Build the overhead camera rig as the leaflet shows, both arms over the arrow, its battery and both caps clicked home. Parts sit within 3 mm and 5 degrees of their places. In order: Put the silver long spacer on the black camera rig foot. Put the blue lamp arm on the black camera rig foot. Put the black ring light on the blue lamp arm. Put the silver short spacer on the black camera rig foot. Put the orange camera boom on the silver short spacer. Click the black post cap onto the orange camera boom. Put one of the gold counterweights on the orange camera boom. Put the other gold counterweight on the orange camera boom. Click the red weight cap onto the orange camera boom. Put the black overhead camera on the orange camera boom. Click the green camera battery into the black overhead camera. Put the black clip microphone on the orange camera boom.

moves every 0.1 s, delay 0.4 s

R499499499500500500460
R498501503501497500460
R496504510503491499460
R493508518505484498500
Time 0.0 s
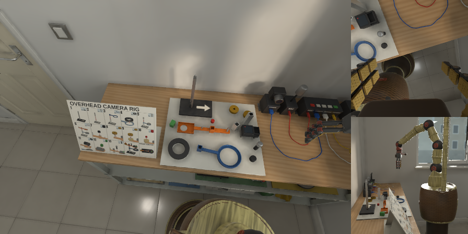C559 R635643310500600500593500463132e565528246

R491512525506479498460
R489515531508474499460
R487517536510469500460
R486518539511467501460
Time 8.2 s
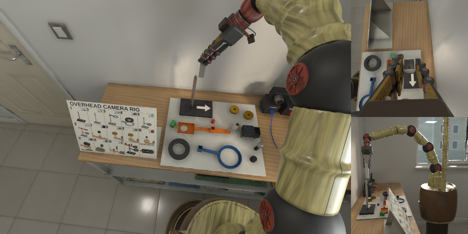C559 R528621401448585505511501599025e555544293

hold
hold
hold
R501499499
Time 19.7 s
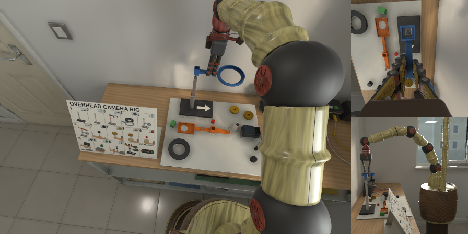C559 R541642400501600500512500599014e545547296

hold
R502498497
hold
hold
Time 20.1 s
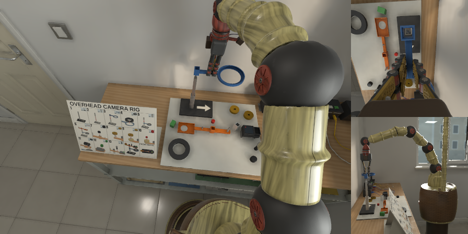C559 R541642400501600500512500599014e545547296

hold
R499501499
R498503500
R499504499
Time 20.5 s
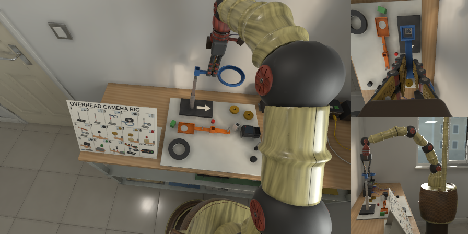C559 R541642400501600500512500599014e546547296

R500504499
R501506498500500501500
R501509498
R501511498
R500512499
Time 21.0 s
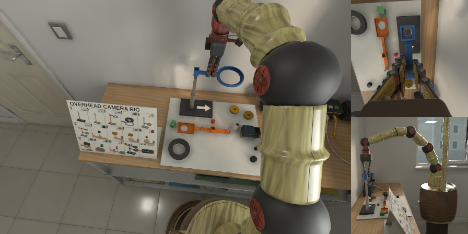C559 R541644400501600500512500599014e545548297

R500517498
R501524498
R501533498
R501538499
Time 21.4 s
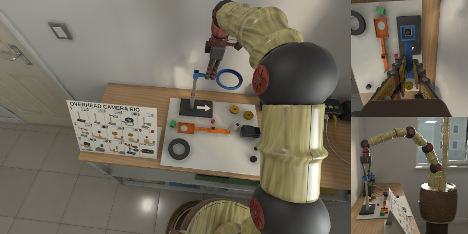C559 R541649400500600500512500599014e545549299

R501539499
R500536498
R500529498
R501523498
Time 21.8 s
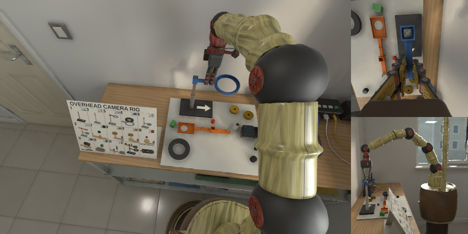C559 R541662400500600499512501599014e545553303

R501515498
R501510498
R500505498
R500502499
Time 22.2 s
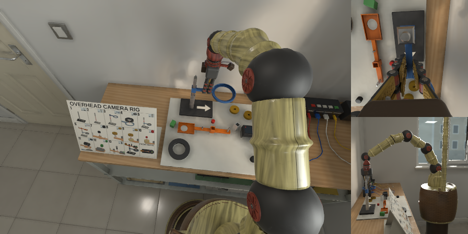C559 R541677400500600500512500599014e545558306

R501499499
hold
hold
hold
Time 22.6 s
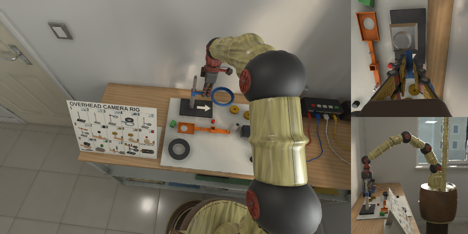C559 R541682400500600500512500599014e545560307

R500498499500500500521
hold
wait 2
R501498498
hold
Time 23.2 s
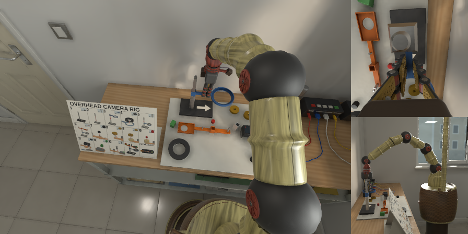C559 R541682400500600500512500599014e545560308

hold
hold
hold
hold
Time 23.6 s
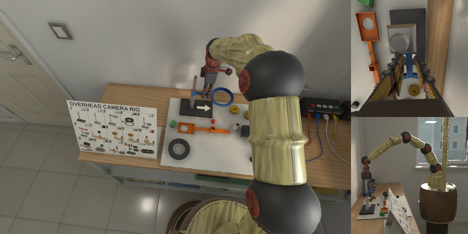C559 R541682400500600500512500599031e545560308

R500487498500500500540
R499475497500500500540
R495467488501502500540
R488470475500504500540
R479485461500508500540
R472504450500510500540
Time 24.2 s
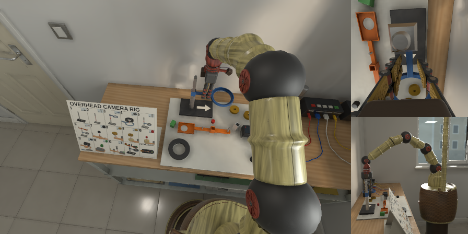C559 R541679400500600500512500599035e545558305

R470517445499511500540
R471519446499512500540
R472522446499512500540
R472524447500512500540
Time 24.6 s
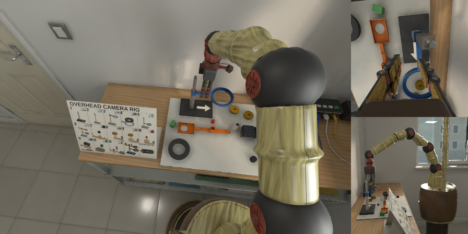C559 R534671388500600501520499598048e542548294

R472527448500511501540
R473529450499511501540
R475530452499511501536
R477530457500510500500
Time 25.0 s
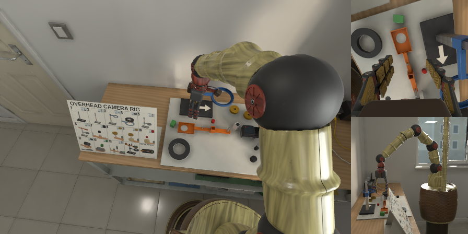C559 R521680366501600501537499593083e537544283

R481530464500508500500
R486528472499506501500
R491526482499504501500
R496522490
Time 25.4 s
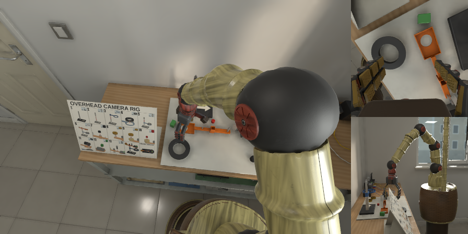C559 R510693345501600501552499585118e531545279

R499514495500501501500
R500505498
hold
hold
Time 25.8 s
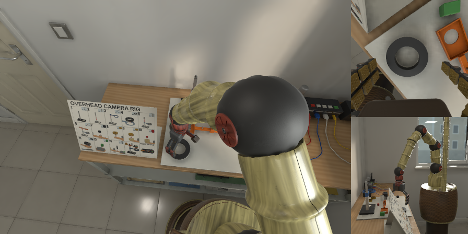C559 R504706336502600500559499581132e526549283

hold
hold
hold
hold
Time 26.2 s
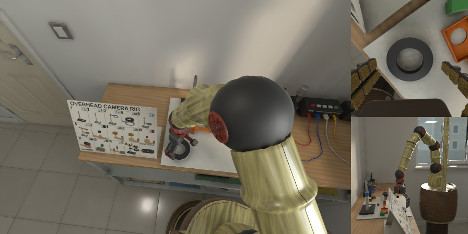C559 R504709335501600501560499580132e526550283

R501499500
hold
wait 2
R500505498
R499513498
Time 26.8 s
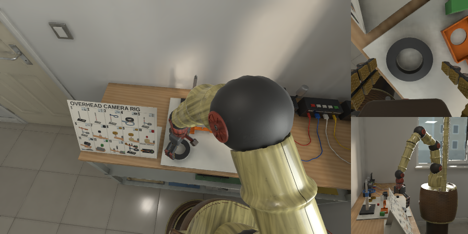C559 R504709335501600500559499580132e526550283

R500517498
R500514499500500501500
R500509499
R501504498
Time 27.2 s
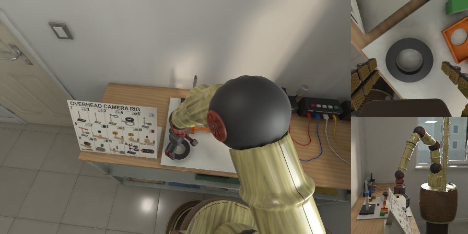C559 R504712335501600500559499580132e525552286

hold
R501499499
hold
hold
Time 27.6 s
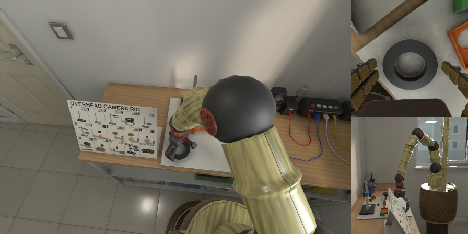C559 R504717335500600500560500580132e524555288

R500498499500500500471
hold
hold
hold
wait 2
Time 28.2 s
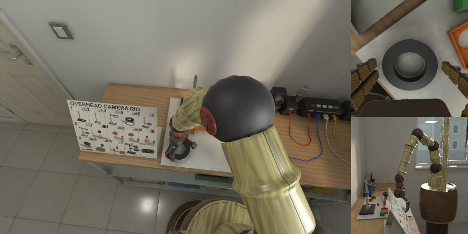C559 R504717335500600500560500580132e524555288

hold
hold
R501497498
R501488498
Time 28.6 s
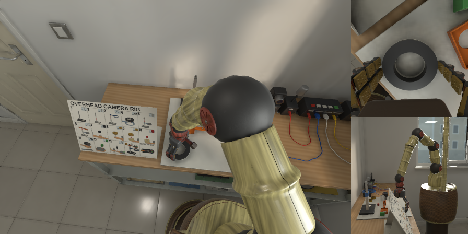C559 R504717335500600500560500580115e524555288

R501476500
R506465503
R514460508500501500500
R527462517499503500500
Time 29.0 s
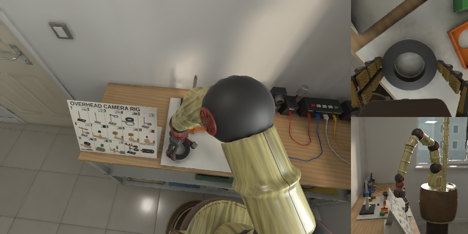C559 R504717335500600500559500580115e524554287

R539465527499505500500
R546468532500505500500
R548470533500505500500
R548471532500505499500
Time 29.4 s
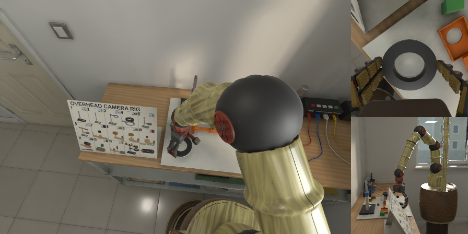C559 R508702338499600501560500580115e531546281

R548470532500505499500
R548470533501505499500
R547472535501506499500
R544476540500506499500
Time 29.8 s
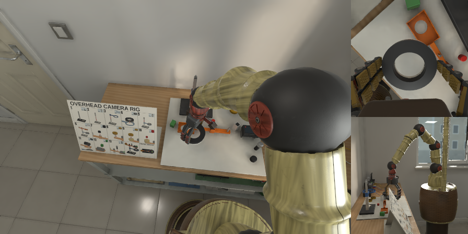C559 R526690351498600499566502575115e541543280

R540480545500505500500
R535486549501505500500
R529490550501505500500
R521495545501504500500
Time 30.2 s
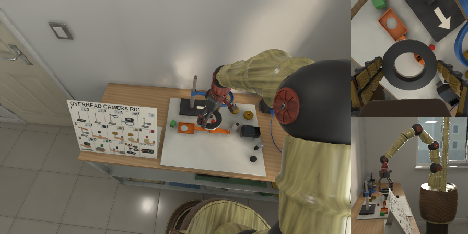C559 R546678366498600500571502570115e549543285

R515500539501504500500
R510506528
R507510518
R504509508502501499500
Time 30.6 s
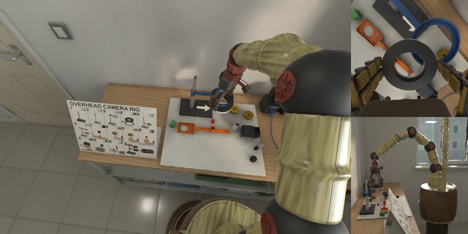C559 R558674384497600499576503565115e553548294

R501505501
hold
Re501502509
hold
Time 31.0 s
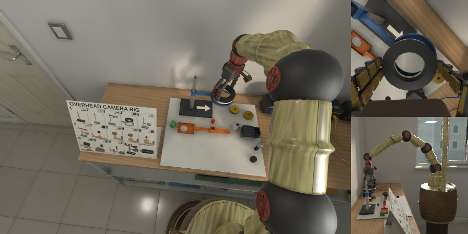C559 R563677397497600499578503562115e556557304

R501499499
hold
R500500500
R500503501
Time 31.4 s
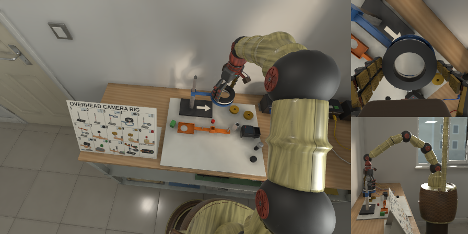C559 R563678398497600501579502562115e556557305

R500505500
R500504499
R500504498
R501504498
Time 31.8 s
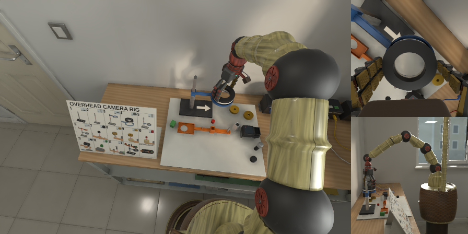C559 R563679398497600500579502562115e556557306

R501504498
R500502499
hold
hold
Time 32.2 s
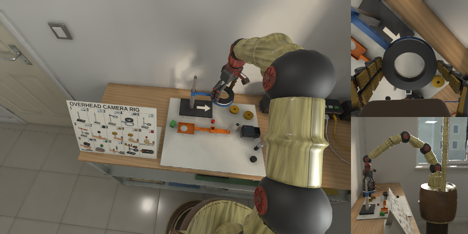C559 R563682398497600500579502562115e556559306

hold
R501499498500500500517
hold
hold
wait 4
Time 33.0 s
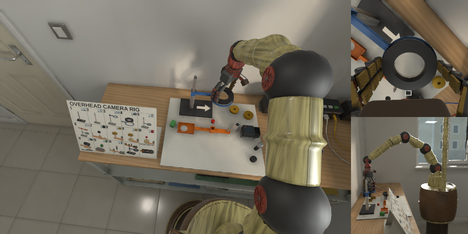C559 R563683398497600500579502562115e556559307

R500498499
hold
hold
hold
hold
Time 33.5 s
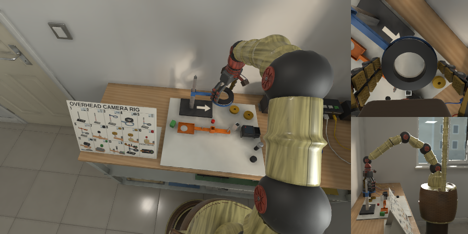C559 R563683398497600500579502562129e556559307

R501488499500500500460
R502478497500500500460
R507468490500500500460
R513468480
R521477467500501499500
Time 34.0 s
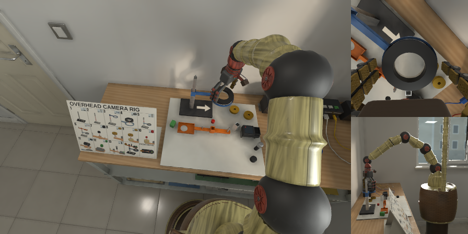C559 R563683398497600500579502562132e556559307

R528494457499502499460
R529512455499502499460
R527524458499503499460
R523533464499502499460
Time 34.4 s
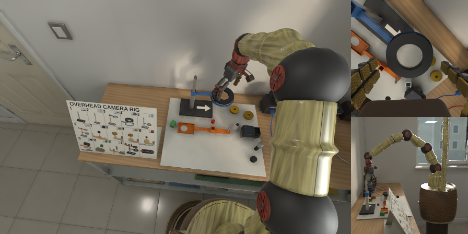C559 R567671393497600501579501562124e558550297

R519535470499501499460
R515533477499501499460
R510529483500501499467
R506524489
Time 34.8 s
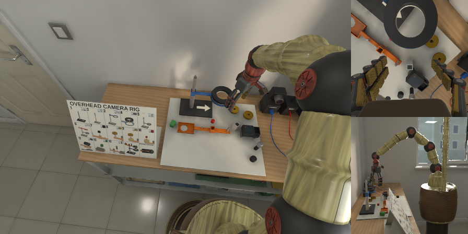C559 R578678375499600500581501559088e562547291

R504519493
R502512496
R501505498
R500500499
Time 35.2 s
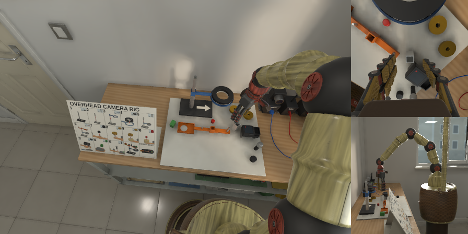C559 R583691367499600500581501558056e564550292

R500499499
hold
hold
R501509499500501500500
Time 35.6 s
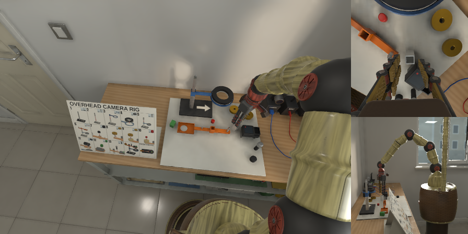C559 R584697366500600500582500558041e565552294

R500520499500502500500
R500525499
R501521500
R501513499
R500504498
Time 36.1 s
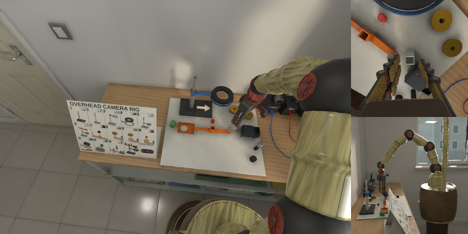C559 R584700366500600500582500557041e566555297

R500499498
hold
hold
R501499499500500500471
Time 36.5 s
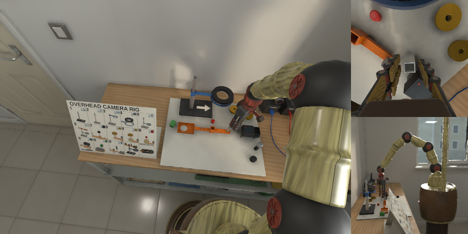C559 R584708366500600499583501556041e567558299

hold
hold
hold
hold
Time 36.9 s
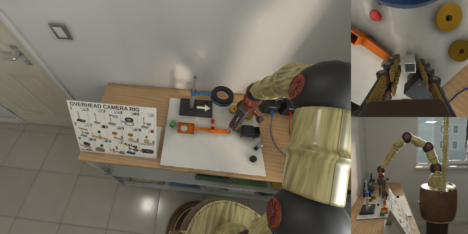C559 R584708366500600500583500556041e567558300

hold
hold
hold
hold
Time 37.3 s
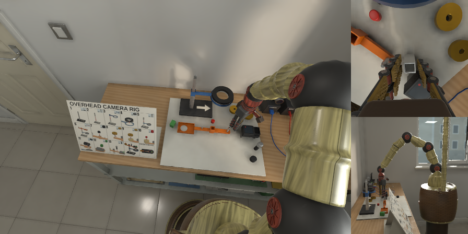C559 R584708366500600500583500556028e567558300

hold
R500497499
R500488499
R500477499
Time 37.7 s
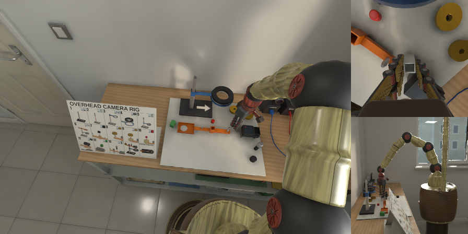C559 R584708366500600500583500556024e567558300

R500469499
R499465499
R493459503500503500500
R486453508500506500500
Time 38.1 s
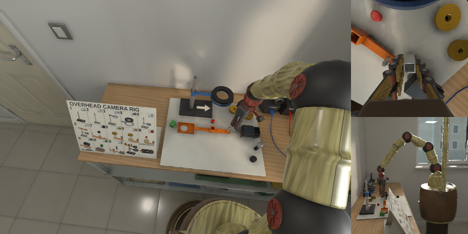C559 R584704366500600500583500556024e566556297

R478450513500509500500
R472450516499512500500
R469450518499513501500
R468451519500513501500
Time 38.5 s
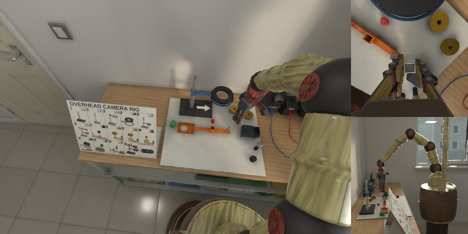C559 R580688368501600501585499553024e562548290

R467452519500513501500
R466453520500513501500
R464455521500513501500
R462458522500513500500
